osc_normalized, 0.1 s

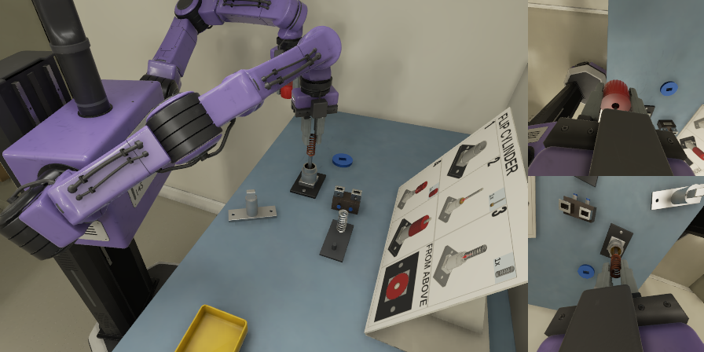R 506 115 147, 0 0 -100, -96 -29 0, 19. L 431 348 161, 0 0 -100, 92 -39 0, 44. Base. Camera 494 -570 574, -12 77 -62, 99 13 -3

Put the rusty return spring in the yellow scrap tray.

[-0.036, -0.102, 0.045, 0.000, 0.000, 0.000, 1.00, 0.000, 0.000, 0.000, 0.000, 0.000, 0.000, 0.28, 0.000, 0.000, 0.000]
